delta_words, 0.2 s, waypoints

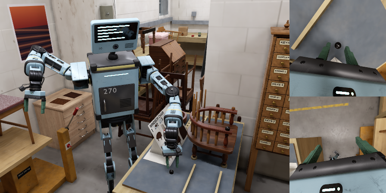R -681 601 1240, -9 94 -33, -96 1 28, 110. L 143 925 1106, 1 98 -21, -100 -1 -9, 46. Base. Camera 1755, -1 39 92, 100 2 0

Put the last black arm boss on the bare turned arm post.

R right 0 L left 4 down 21 away 3 tipaway 0 B500500500
